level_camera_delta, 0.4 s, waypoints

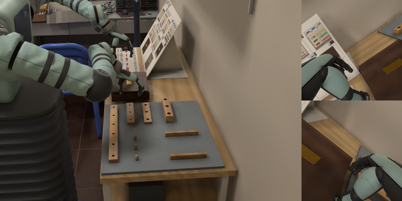R -79 614 1177, 2 99 13, 100 -1 -2, 56, tips 15 4 105, 20 73 105, 5 72 106. L -119 541 1379, 6 98 -21, -99 3 -14, 36, tips 16 -5 105, 12 -73 105, 5 -36 62. Base. Camera 661, 0 48 88, 100 0 0

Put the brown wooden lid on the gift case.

R500500506500500500498t499502500i500500500m500500500 L494488512500500500499t497499500i500500500m500500501 B501501500
